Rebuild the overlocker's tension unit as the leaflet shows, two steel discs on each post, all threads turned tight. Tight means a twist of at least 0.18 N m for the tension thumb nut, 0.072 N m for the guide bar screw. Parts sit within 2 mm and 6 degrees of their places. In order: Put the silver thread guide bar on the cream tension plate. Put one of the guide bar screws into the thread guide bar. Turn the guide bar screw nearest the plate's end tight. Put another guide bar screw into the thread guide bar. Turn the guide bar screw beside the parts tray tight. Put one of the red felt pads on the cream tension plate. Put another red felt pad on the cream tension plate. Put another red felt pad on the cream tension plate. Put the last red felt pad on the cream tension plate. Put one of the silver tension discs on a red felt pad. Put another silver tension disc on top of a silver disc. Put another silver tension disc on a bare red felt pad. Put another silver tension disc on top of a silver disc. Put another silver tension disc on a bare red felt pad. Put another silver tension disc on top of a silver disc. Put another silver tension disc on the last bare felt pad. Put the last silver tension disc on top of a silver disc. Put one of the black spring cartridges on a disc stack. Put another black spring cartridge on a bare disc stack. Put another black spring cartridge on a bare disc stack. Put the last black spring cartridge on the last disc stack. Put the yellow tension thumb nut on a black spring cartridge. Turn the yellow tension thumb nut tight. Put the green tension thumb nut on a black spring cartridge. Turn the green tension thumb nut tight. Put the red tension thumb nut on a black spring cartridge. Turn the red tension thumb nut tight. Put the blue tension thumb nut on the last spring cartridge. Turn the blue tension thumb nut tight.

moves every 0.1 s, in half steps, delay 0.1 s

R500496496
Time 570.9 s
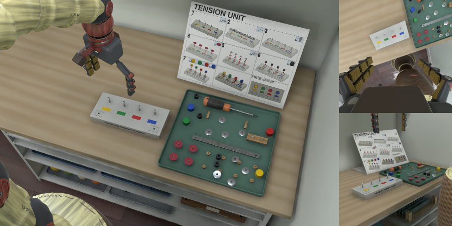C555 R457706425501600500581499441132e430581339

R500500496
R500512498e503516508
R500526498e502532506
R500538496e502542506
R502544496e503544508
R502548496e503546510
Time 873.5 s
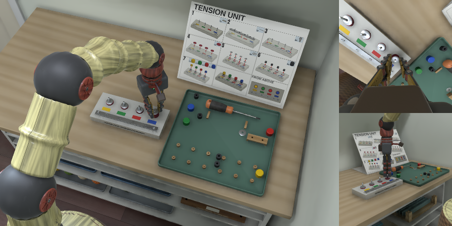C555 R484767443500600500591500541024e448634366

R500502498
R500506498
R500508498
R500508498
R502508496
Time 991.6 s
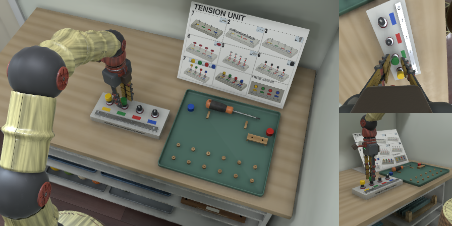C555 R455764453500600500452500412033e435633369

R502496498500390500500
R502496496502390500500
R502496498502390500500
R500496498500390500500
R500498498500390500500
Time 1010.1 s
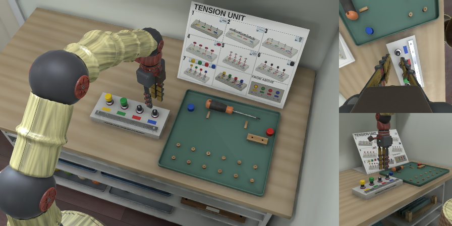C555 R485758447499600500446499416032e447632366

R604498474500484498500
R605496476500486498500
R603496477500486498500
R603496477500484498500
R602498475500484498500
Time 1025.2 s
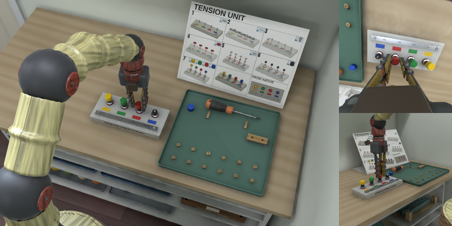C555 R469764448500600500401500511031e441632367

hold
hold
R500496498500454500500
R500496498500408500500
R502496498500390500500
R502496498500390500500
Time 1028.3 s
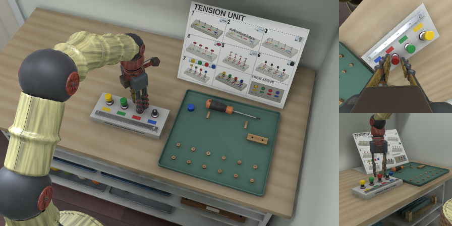C555 R469764449500600500434500575033e441633367

R500498498500488500500
R500496498500546500500
R502496498502588500500
R502496498500606500500
R500496498500610500500
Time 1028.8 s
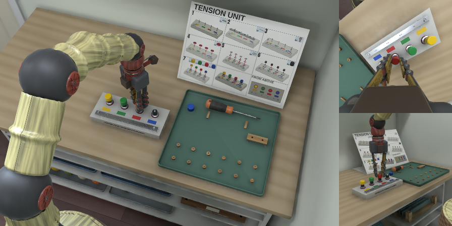C555 R469764449500600500439500579025e441633367

R500496498500610500500
R502496498500610500500
R502496498500610500500
R502496498500610500500
R502496500500610500500
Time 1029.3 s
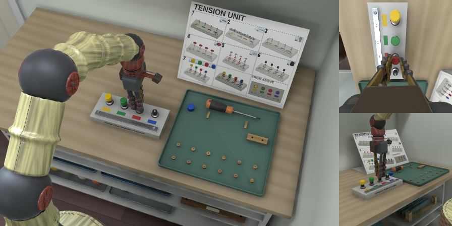C555 R469764448500600500538500593024e441633367

R502496500500610500500
R502496498500610500500
R502496498500610500500
R502496498500610500500
R502496498500610500500
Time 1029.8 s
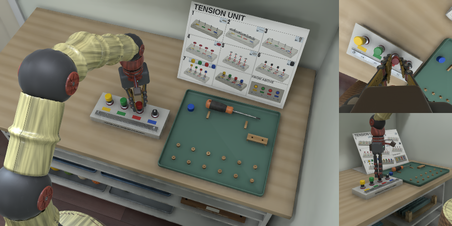C555 R469764448501600500599499514024e441633367

R502496498500610500500
R502496498500610500500
R502496498500610500500
R502496498500610500500
R502496498500610500500
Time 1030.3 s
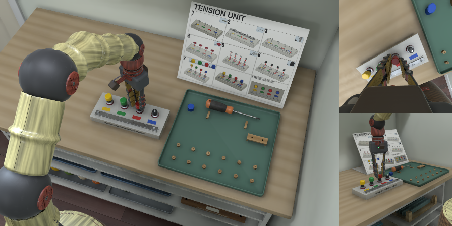C555 R469764448500600499562499422024e441633368

R502496496500610500500
R502496496500610500500
R502496496500610500500
R502496496500610500500
R502496496498610500500
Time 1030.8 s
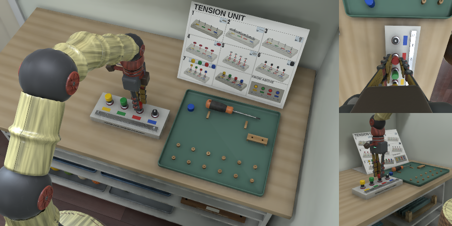C555 R469764448500600500464500407024e441633367

R502496496498610500500
R502496496500608500500
R502496496500608500500
R500496498500602500510
R500496496500564500509
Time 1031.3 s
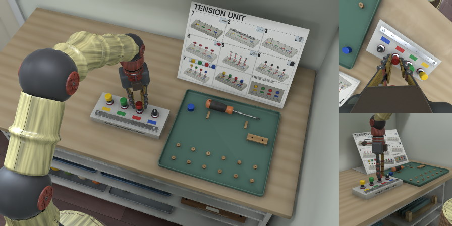C555 R469764449500600500401500483024e441633367

hold
hold
hold
hold
hold
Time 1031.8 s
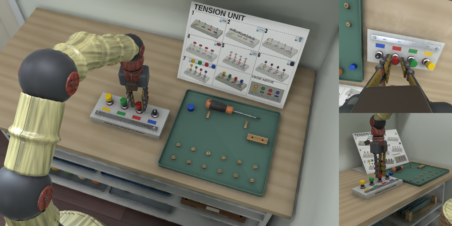C555 R469764448500600500401500511033e441632367

hold
hold
R502498498500454500500
R502498498500408500500
R500496498500392500500
R500496496500390500500
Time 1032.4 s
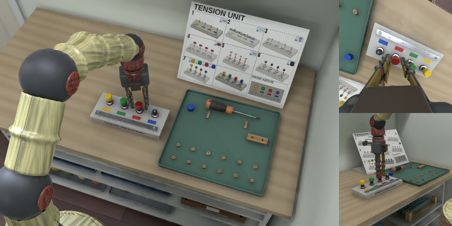C555 R469764449500600500403500477033e441633368

R502496496500390500500
R502496496500390502500
R502496498500390502500
R502496498502390500500
R502496496502390500500
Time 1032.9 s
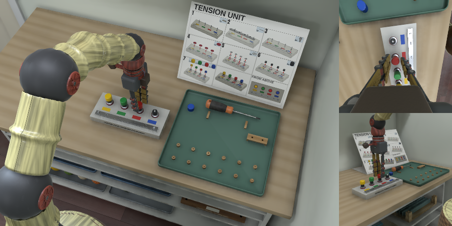C555 R469764448500600499470499404033e441633368

R500496496500390500500
R502498498500390500500
R502498500500390500500
R502496498502392500500
R500496498502390500500
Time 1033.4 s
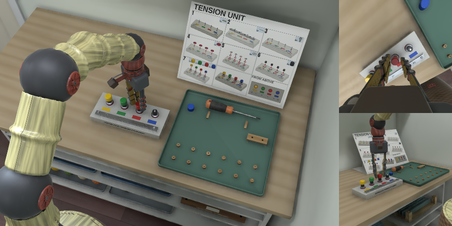C555 R470764448500600499568499426033e441633368

R500496496500390500500
R500496498500390500500
R500496500502390500500
R500498498502390500500
R500498498500390500500
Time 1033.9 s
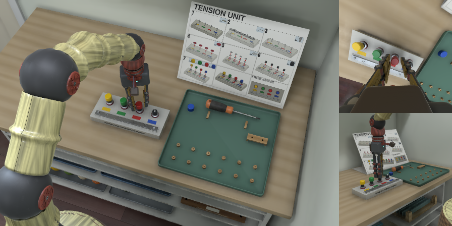C555 R470764449500600500598500521033e441633368

R500496498500390500500
R500496498502390500500
R500496498502390500500
R500496498502390500500
R500496498502390500500
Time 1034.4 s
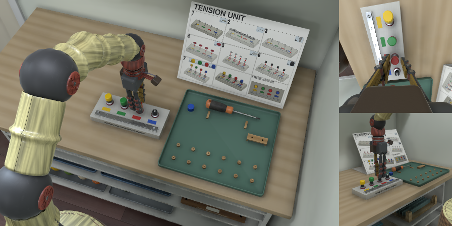C555 R470764449500600500531500595033e441633367

R500496496500392500500
R500496496500392500500
R500498498502390500500
R500498496502398500483
R500496496500438500500
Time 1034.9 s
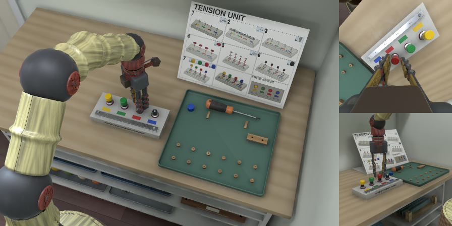C555 R469764449500600500434500575033e441633368

R500496496500488500500
R500496498500546500500
R500496498500590500500
R500496498500606500500
R500496500500610500500
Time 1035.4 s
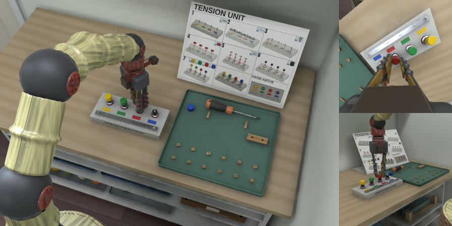C555 R469764449500600500440500580024e441633367

R502496500500610500500
R502496500500610500500
R502496500500610500500
R502496500500610500500
R502496500500610500500
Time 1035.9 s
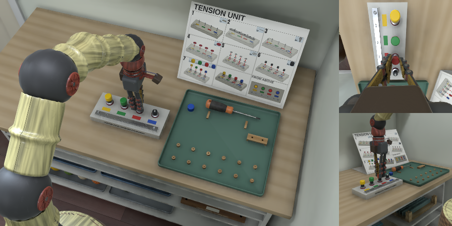C555 R469764448500600500528500596024e441633367

R502496500498610500500
R502496500498610500500
R502496500500610500500
R504496500502610500500
R504496498500610500500
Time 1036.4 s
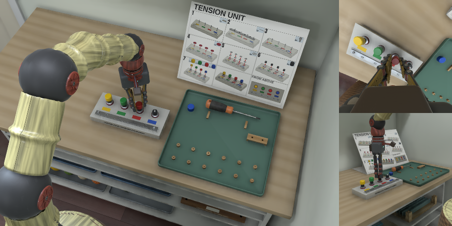C555 R469764448501600499599500514024e441633368

R504496498500610500500
R504496498500610500500
R504496498500610500500
R504496498500610500500
R502496498500610500500
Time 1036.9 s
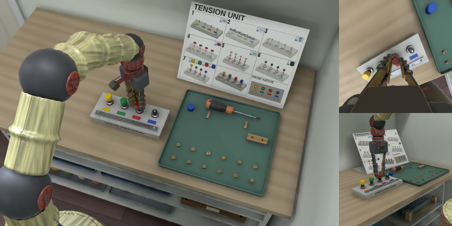C555 R469764448500600499562500422024e441633368

R502496498500608498500
R502496498500608498500
R502496496498610500500
R502496496498610500500
R502496496498610500500
